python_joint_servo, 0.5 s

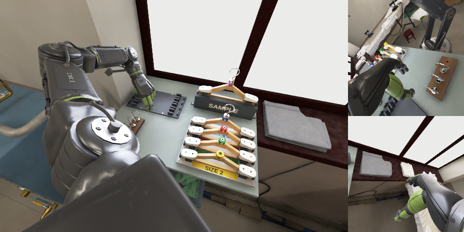R joints 94 27 -64 87 -120 96 -128, 578 -113 400, 0 0 -100, 100 0 0, 96, tips 15 -12 123, 21 106 124, 4 106 125, -13 107 122, -28 104 102. L joints 49 93 -74 66 135 -87 -124, 267 582 130, 0 -1 -100, -3 100 -1, 54, tips 15 -12 124, 23 -82 125, 6 -81 125, -10 -40 66, -22 -39 59. Torso joints 469. Base. Head 54 48. Camera 69 67 640, 39 54 -74, 81 -59 0
right.servo_j([1.640, 0.474, -1.125, 1.517, -2.088, 1.682, -2.243])
right.gripper.move(0.096)
right.move_thumb(0.015, -0.012, 0.123)
right.move_index(0.021, 0.106, 0.124)
right.move_middle(0.004, 0.106, 0.125)
right.move_ring(-0.013, 0.107, 0.122)
right.move_little(-0.028, 0.104, 0.102)
left.servo_j([0.859, 1.620, -1.299, 1.154, 2.362, -1.524, -2.171])
left.gripper.move(0.054)
left.move_thumb(0.015, -0.012, 0.124)
left.move_index(0.023, -0.082, 0.125)
left.move_middle(0.006, -0.081, 0.125)
left.move_ring(-0.010, -0.040, 0.066)
left.move_little(-0.022, -0.039, 0.059)
torso.move(0.469)
base.move(0.000, 0.000, 0.000)
head.move(0.944, 0.833)

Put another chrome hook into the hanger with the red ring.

right.servo_j([1.640, 0.474, -1.125, 1.517, -2.088, 1.681, -2.244])
left.servo_j([0.782, 1.612, -1.384, 0.995, 2.451, -1.525, -2.360])
left.move_thumb(0.016, -0.012, 0.124)
left.move_index(0.024, -0.082, 0.125)
